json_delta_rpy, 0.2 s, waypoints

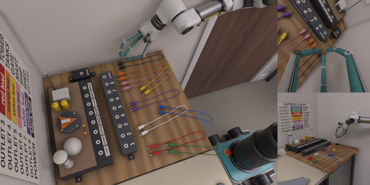R 588 -542 105, 61 -9 -79, 28 -91 32, 20, tips 0 -16 199, 14 8 200, -14 8 200. Base. Camera 756 40 802, -20 -47 -86, -95 32 5

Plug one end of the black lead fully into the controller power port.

{"arm": {"position": {"x": -1.6, "y": -4.7, "z": -50.0}, "rotation": {"roll": 0.7, "pitch": -0.7, "yaw": -1.5}, "thumb": {"thumb_x": 0.0, "thumb_y": -0.7, "thumb_z": 0.5}, "index": {"index_x": 0.9, "index_y": 0.9, "index_z": 0.1}, "middle": {"middle_x": -0.9, "middle_y": 0.9, "middle_z": 0.0}}, "base": {"forward": 0.1, "left": 0.5, "turn_left": 0.0}}
